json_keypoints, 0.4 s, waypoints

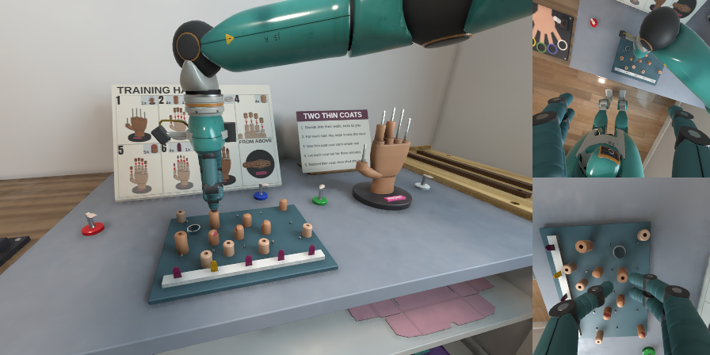R 559 -131 75, 0 0 -100, 97 -26 0, 21, tips 0 -19 145, 12 18 147, -12 18 147. L 435 -66 406, 0 0 -100, 0 -100 0, 126, tips 0 75 145, 12 -74 147, -12 -74 147. Base. Head -28 22. Camera 189 -43 263, 82 -44 -38, -47 -88 0
{"right": {"points": [559.4, -131.9, 194.8, 539.6, -126.2, 74.8, 579.0, -136.6, 74.8], "thumb": [0.0, -19.5, 145.0], "index": [11.5, 18.2, 146.5], "middle": [-11.5, 18.3, 146.7]}, "left": {"points": [434.5, -66.2, 526.0, 434.8, -139.1, 405.9, 434.8, 7.0, 406.0], "thumb": [0.0, 75.1, 145.4], "index": [11.5, -74.0, 146.6], "middle": [-11.5, -74.0, 146.5]}, "base": [0.0, 0.0, 0.000], "head": [-0.489, 0.384]}

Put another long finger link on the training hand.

{"right": {"points": [559.2, -130.0, 189.7, 540.0, -124.1, 69.7, 579.3, -134.5, 69.8], "thumb": [0.0, -19.6, 145.0], "index": [11.5, 18.2, 146.4], "middle": [-11.5, 18.6, 146.6]}, "left": {"points": [434.5, -66.4, 525.8, 434.8, -139.4, 405.8, 434.7, 6.7, 405.9]}, "base": [0.1, 0.0, 0.000], "head": [-0.491, 0.383]}
